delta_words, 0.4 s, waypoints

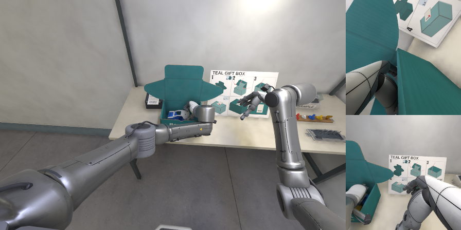R 331 473 495, -50 86 7, 33 11 94, 104, tips 9 -10 133, 25 112 135, 7 112 136, -11 113 131. L 84 639 618, -47 86 21, -7 19 -98, 67, tips 12 -9 134, 25 -92 136, 7 -93 135, -11 -47 60. Base. Head 5 46. Camera 1538, 0 72 69, 100 0 0

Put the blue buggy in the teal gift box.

R left 1 tipaway 0 close 23t503515501i500488501m500488500r500487500 L left 1 up 39 near 4 tipaway 0 close 1t500500500i500500500m500501500r500502505 B500500501
